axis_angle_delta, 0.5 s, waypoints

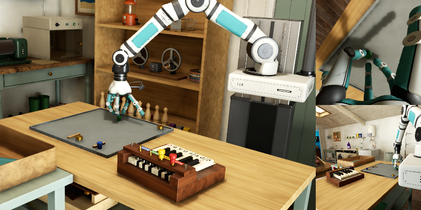R 332 -550 851, 0 0 -100, 96 -28 0, 27, tips 0 -22 147, 112 -36 129, 12 17 146, -13 17 147, -113 -37 129. Base. Camera 1770 367 1358, -86 -43 -26, -46 89 5

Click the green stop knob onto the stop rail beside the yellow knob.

position: 0.0 0.0 -1.7; rotation: -0.96 0.27 -0.03 0.1; gripper: 2.7; thumb: 0.0 0.1 -0.1; index: 0.0 0.0 0.0; middle: 0.0 0.0 0.0; ring: 0.0 0.0 -0.1; little: 0.0 0.0 0.1
